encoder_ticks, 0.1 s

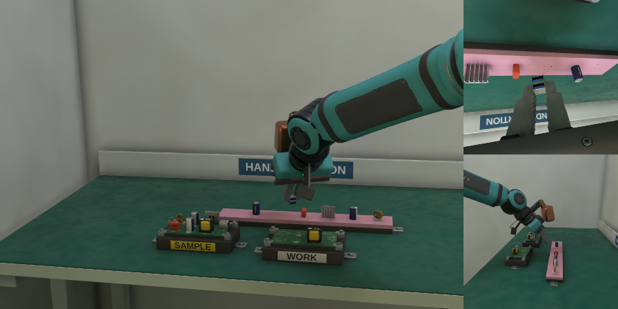R joints -56 -20 132 -23 31 33, 379 397 83, 51 41 -76, -63 78 0, 14. Camera -851 -83 491, 87 44 -24, 44 -90 -2
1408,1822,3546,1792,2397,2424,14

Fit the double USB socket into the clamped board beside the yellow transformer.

1479,1758,3587,2087,2381,1992,0
